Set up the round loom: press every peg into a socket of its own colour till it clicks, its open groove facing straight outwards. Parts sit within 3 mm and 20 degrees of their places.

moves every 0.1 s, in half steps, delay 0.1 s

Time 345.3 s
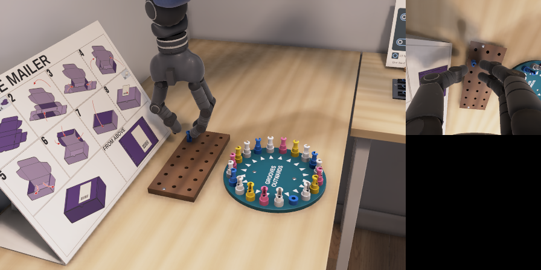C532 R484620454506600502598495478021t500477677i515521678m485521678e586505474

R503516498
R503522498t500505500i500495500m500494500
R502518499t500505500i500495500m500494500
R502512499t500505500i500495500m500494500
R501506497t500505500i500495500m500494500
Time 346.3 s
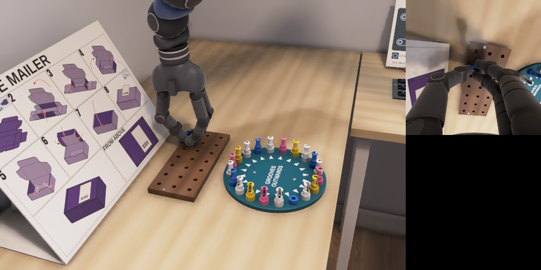C532 R484625454506600502597495478000t500488677i515512679m485508678e585508476

Rm500498499
R502492499
R502486499t500503499
R501476497
R501466497
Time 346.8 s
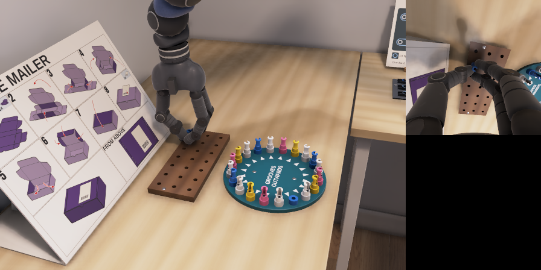C532 R485624454506600502597495478000t500489676i515512678m485506677e585508476

R504462495500502500500
R509462489500504500500
R521466477500510500500
R532472462500516500500
R548482446502526499500e520492513
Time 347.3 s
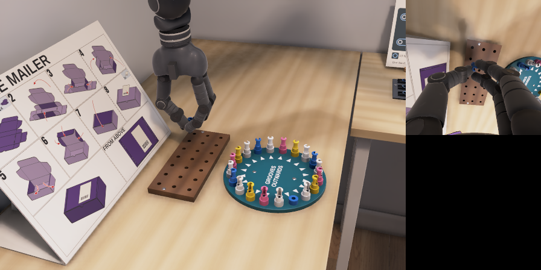C532 R487615452506600502597495475000t500489676i515512678m485506677e588504474

R561490433502534499500e524494518
R570494425500538500500e527502526
R572496421497538499500e524508529
R574498420497538499500e520510527
R576498419499540498500e515510523
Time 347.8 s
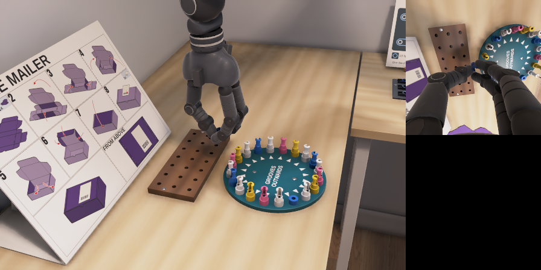C532 R503613434505600501584496447000t500489676i515512678m485506677e596502480

R576498419499540498500e512510521
R574498420499540498500e510510519
R572500424499538498500e508510516
R568500429499536498500e504510514
R557502441499530498500e501508512
